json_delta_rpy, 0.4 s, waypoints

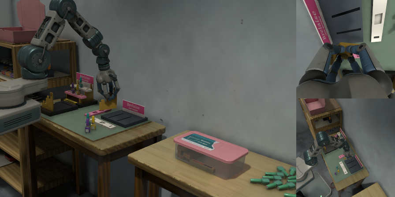R 610 -139 124, 20 -9 -97, -31 94 -15, 9, tips 0 -14 156, 14 0 157, 0 14 157, -13 0 157. Camera -843 -1136 635, 85 45 -28, 48 -88 4

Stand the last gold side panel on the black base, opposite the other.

{"arm": {"position": {"x": -5.3, "y": 99.2, "z": 3.7}, "rotation": {"roll": 0.3, "pitch": 2.1, "yaw": -26.9}, "grip": 0.00, "thumb": {"thumb_x": 0.0, "thumb_y": 9.7, "thumb_z": -4.7}, "index": {"index_x": -18.3, "index_y": 0.0, "index_z": -10.0}, "middle": {"middle_x": 0.0, "middle_y": -17.2, "middle_z": -9.7}, "ring": {"ring_x": 18.1, "ring_y": 0.0, "ring_z": -9.9}}}
